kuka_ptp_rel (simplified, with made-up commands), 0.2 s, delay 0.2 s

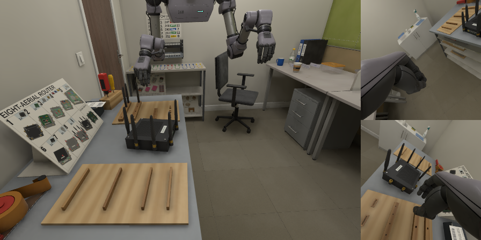R joints -14 0 127 -12 -78 20, 383 -305 1071, 1 1 -100, 94 -35 1, 31, tips 15 24 124, 23 70 125, 5 70 125, -11 40 66, -27 38 59. L joints 8 12 127 19 -97 -3, 468 281 1167, 1 0 -100, -97 25 -1, 0, tips 14 -39 124, 21 -48 125, 5 -49 125, -11 -51 122, -29 -52 109. Torso joints 676. Base. Camera 1394 -258 1366, -88 11 -47, 14 99 -3

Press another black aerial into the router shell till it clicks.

R: PTP_REL {A1 -4.24, A2 -0.85, A3 0.96, A4 -8.15, A5 -5.47, A6 17.32}
R: GRIP(30.3)
L: PTP_REL {A1 -0.07, A2 -0.04, A3 0.06, A4 -0.03, A5 -0.01, A6 -0.01}
